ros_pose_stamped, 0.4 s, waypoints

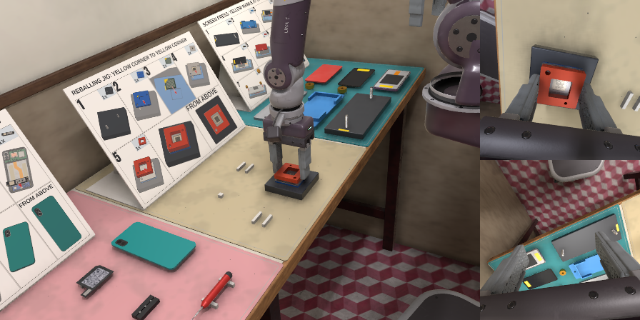R 312 -158 272, 0 0 -100, 0 100 0, 94. L 365 282 45, -1 0 -100, 96 26 -1, 55. Base. Camera -209 881 570, 67 -54 -51, -67 -73 -11
right_pose: {position: {x: 0.3117, y: -0.1578, z: 0.2724}, orientation: {x: 0.000, y: -1.000, z: 0.000, w: 0.001}}
right_gripper: {position: 0.0940}
left_pose: {position: {x: 0.3645, y: 0.2816, z: 0.0447}, orientation: {x: -0.606, y: -0.795, z: 0.003, w: 0.001}}
left_gripper: {position: 0.0548}
base: {forward: 0.0000, left: 0.0000, turn_left: 0.000}

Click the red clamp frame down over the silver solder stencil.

right_pose: {position: {x: 0.3117, y: -0.1578, z: 0.2723}, orientation: {x: 0.000, y: -1.000, z: 0.001, w: 0.001}}
left_pose: {position: {x: 0.3639, y: 0.2820, z: 0.0387}, orientation: {x: -0.606, y: -0.795, z: 0.001, w: 0.003}}
left_gripper: {position: 0.0448}
base: {forward: 0.0001, left: -0.0001, turn_left: 0.000}
